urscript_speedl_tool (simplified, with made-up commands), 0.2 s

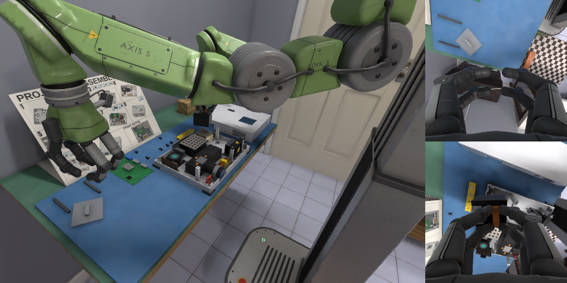R -6 353 800, 0 100 0, 98 0 -22, 6, tips 19 -11 146, 18 11 146, -18 11 146, -18 -11 146. L -217 289 320, 0 100 0, 96 0 -29, 16, tips 18 16 131, 18 -16 131, -18 -16 130, -18 16 130. Base. Camera 506, 3 53 85, 100 -6 0

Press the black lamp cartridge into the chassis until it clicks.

right: speedl(in_tool([-0.068, 0.095, -0.022, 0.00, -0.01, -1.49]), a=5)
right: rq_move(255)
right: set_thumb([0.000, 0.000, 0.000])
right: set_index([0.000, 0.000, 0.000])
right: set_middle([0.000, 0.000, 0.000])
right: set_ring([0.000, 0.000, 0.000])
left: speedl(in_tool([0.000, 0.000, 0.000, 0.00, 0.00, 0.00]), a=5)
left: rq_move(222)
left: set_thumb([0.000, 0.000, 0.000])
left: set_index([0.000, 0.000, 0.000])
left: set_middle([0.000, 0.000, 0.000])
left: set_ring([0.000, 0.000, 0.000])
set_base([0.000, 0.000, 0.00])
